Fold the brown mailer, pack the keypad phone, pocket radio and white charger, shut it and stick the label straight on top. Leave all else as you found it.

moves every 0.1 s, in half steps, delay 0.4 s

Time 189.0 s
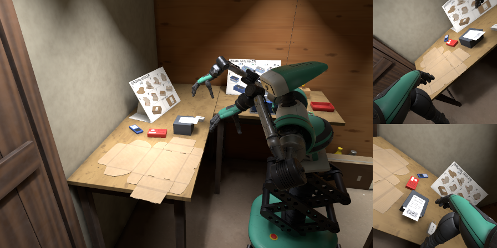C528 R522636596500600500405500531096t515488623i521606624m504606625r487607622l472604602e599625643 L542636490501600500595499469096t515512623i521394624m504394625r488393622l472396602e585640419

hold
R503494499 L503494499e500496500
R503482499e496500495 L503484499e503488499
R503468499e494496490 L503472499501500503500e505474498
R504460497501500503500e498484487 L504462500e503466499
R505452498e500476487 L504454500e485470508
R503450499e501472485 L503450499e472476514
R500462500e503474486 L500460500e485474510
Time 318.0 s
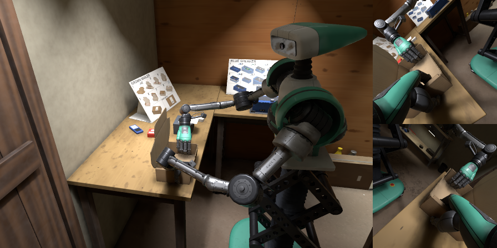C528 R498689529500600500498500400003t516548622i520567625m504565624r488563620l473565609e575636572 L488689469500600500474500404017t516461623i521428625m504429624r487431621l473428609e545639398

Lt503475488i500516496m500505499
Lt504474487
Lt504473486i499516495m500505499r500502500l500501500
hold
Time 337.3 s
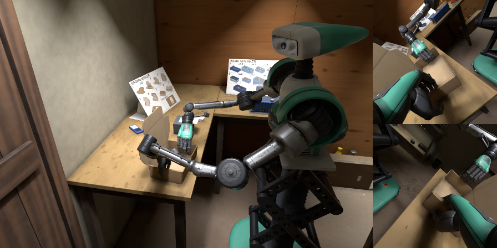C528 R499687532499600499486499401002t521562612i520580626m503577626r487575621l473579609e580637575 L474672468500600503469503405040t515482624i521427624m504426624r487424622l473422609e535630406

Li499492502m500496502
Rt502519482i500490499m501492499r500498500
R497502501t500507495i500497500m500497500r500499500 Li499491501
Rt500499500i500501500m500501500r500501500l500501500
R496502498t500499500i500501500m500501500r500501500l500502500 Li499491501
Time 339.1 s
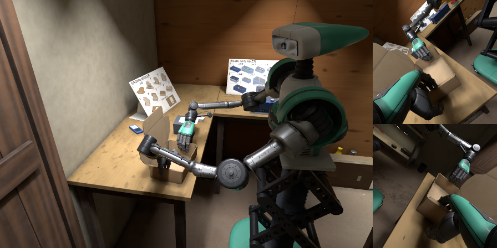C528 R499684531494598480471479407052t515519624i521587626m505586625r488584622l473582609e587639578 L474672467500600504469504405042t515482624i521426625m504423625r487424622l473422609e535630406

R497524510i500498500m499497500l499493501
R499526511i500498500m500496500l499493501 Lm500503501
R498528512m500495500l500492501 Li500488502m500504501
R500530513i501497500r499499500l500491501
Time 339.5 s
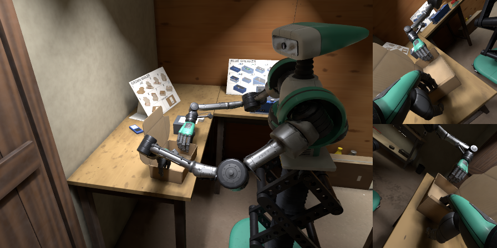C528 R499685532492597479471477407050t515519625i521582626m505584625r488583622l473582608e588640578 L474672467500600504469504405043t515482624i521425625m504423625r487424622l473422609e535630406

Rr499497500 Lm500505500
Rm500497500r500496500l500491501
Rr500495500l500491501
Rm500497500r500496500l500490501 Lm500505499
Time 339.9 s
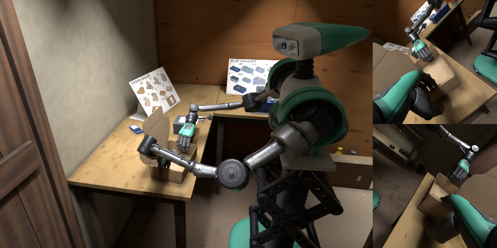C528 R499687531491597478472477407048t515518625i521582626m504580625r488582622l472581608e588640577 L474672467500600504469504405043t515482624i521425625m504422626r487424622l473422609e535630406

Li500488500
Ri499499500r500497500
Rl500491501 Li501489500m500498500
Rr500497499 Lm500497500
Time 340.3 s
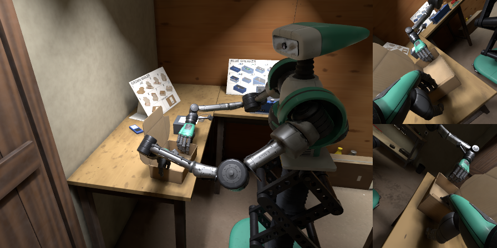C528 R499687531491597479472477407046t515518625i522580626m504579625r487579622l472580609e588641577 L474672467500600504469504405042t515482624i521425626m504425626r487424622l473422609e535630406

R501522514
R501518512l500492501 Li501490502m500498500
R501516512502504492500m500501500
R501514514507504490500r501498500l500492501 Li501491502
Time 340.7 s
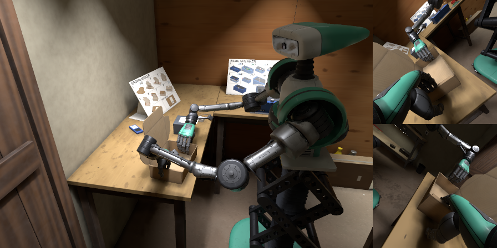C528 R499687531491597479472477407045t515518625i521580625m504577625r487577622l472578609e588641577 L474672467500600504469504405042t515482624i521423625m504427625r487424622l473422609e535630406

R500514516510504490500i501500499 Lm500498501
R500514516509504491500i501501500 Li500490502
R502516517509504491500i500501500m500498500l500493501
R501516519509504491500i500499501
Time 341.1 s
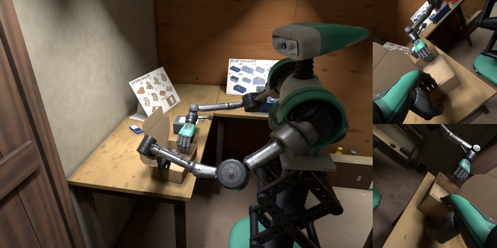C528 R499687531491598480472478407045t515518625i521580625m504577625r487576621l472577609e588640577 L473672467500600504469504405042t515482624i521424625m504426625r487424622l473422609e535630406

R500516516506504492500i500497500m500498500 Li500493501
R499520518504504493500i500496500l500494501 Li500493501
R499522518i500496500m500498500l500494500 Li500494501m500501500
R499524518m500497500l500494500 Li501495501
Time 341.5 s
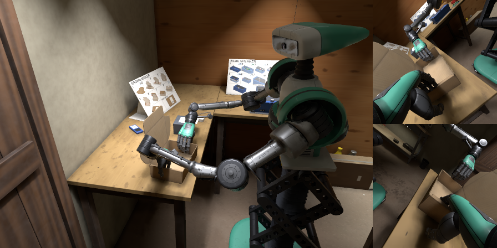C528 R499687532494599489471488405046t515518625i521580625m504577625r488576622l471576610e587639578 L474672467500600504469504405044t515482624i521422626m504424626r487424622l473422609e535630406

Ri500497500r499497499 Li501496501
Rl500495500 Li501497501
Ri500496499m500497499
Rm500496499l501496500 Li501497500
